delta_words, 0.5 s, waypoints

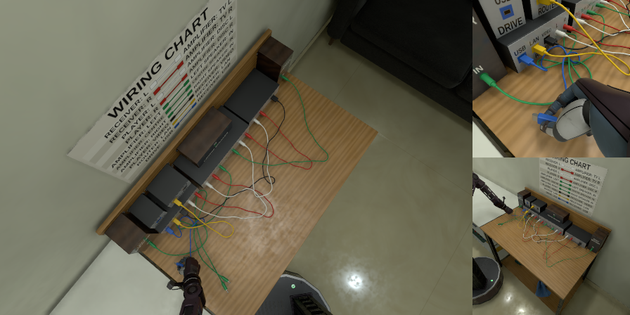R -221 1199 -127, -60 80 -5, 34 31 89, 0, tips 12 31 104, 14 48 106, 5 38 53, -9 35 47, -18 35 43. Base. Camera 1240, 0 97 24, 100 0 0

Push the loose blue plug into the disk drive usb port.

R right 10 down 27 near 7 tipnear 2 ccw 8 tipleft 1 open 1t504511496i502487495m500500500r500500500l500500500 B500500500
